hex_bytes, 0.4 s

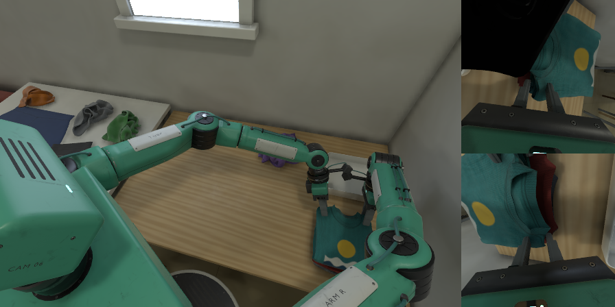R 419 799 355, -6 91 -40, 30 40 87, 30. L 288 798 392, 23 84 -48, -31 -41 -86, 30. Base. Camera 871, -4 77 64, 100 5 0

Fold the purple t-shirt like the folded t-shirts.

8189027956727EE822BA08286EF7A197B7ED893BA7800800800
